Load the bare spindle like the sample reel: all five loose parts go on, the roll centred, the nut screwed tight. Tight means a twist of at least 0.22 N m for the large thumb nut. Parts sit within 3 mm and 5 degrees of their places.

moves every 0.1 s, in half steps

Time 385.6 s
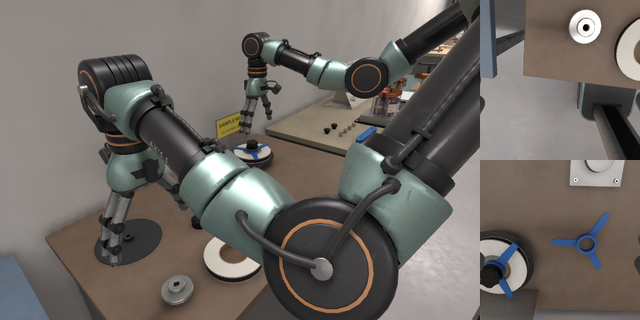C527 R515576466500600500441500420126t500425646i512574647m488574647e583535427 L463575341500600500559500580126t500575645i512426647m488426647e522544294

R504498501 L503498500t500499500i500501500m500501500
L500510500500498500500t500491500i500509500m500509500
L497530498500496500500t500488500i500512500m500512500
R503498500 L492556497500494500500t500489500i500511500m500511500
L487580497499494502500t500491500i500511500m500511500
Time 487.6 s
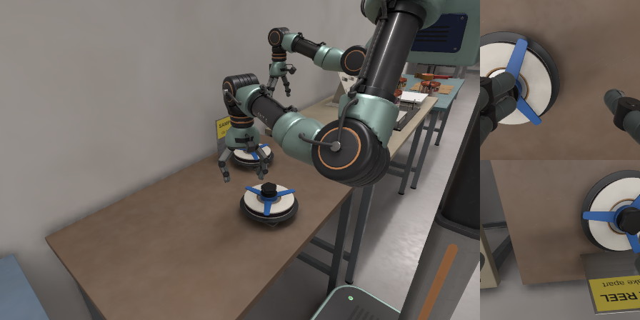C527 R541576542500600500430500429126t500425646i512574647m488574647e603535495 L503595414500600500402500479076t500547646i512454647m488454647e546549348

hold
hold
hold
hold
hold
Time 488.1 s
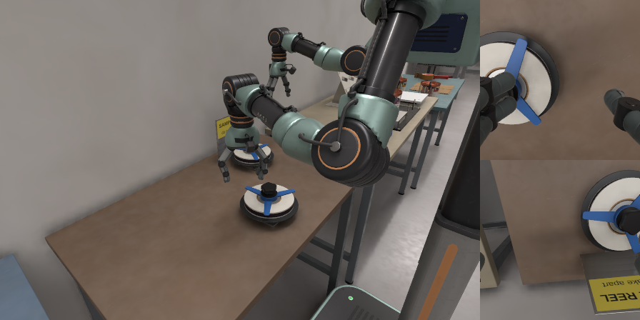C527 R541576542500600500430500429126t500425646i512574647m488574647e603535495 L503595414500600500402500479076t500547646i512454647m488454647e546549348

hold
hold
hold
hold
hold
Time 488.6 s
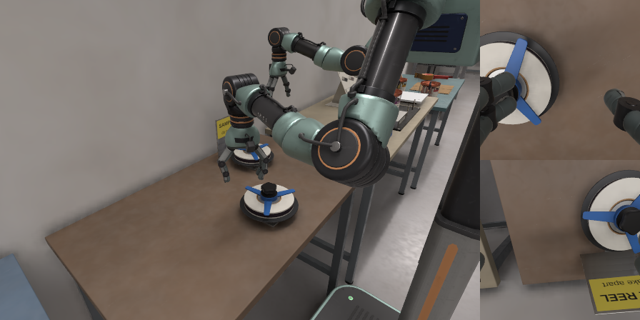C527 R541576542500600500430500429126t500425646i512574647m488574647e603535495 L503595414500600500402500479076t500547646i512454647m488454647e546549348

done
